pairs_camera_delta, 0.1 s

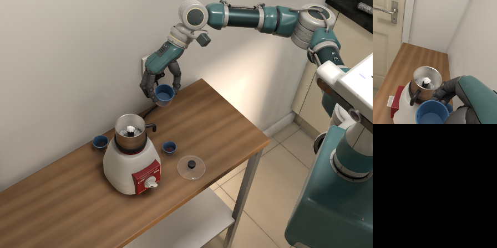R -59 -83 1269, 7 82 57, -91 28 -30, 45, tips 15 18 124, 24 77 125, 6 78 125, -10 43 56, -22 42 51. Base. Camera 2074, 6 -62 -78

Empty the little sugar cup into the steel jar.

position x=+47 y=+14 z=+41 rotation rx=-1.2 ry=-2.5 rz=-5.8 grip=-15 thumb thumb_x=+1 thumb_y=+20 thumb_z=-4 index index_x=-1 index_y=-10 index_z=-2 middle middle_x=+1 middle_y=-10 middle_z=-3 ring ring_x=+0 ring_y=+0 ring_z=+0 little little_x=+1 little_y=-1 little_z=+1
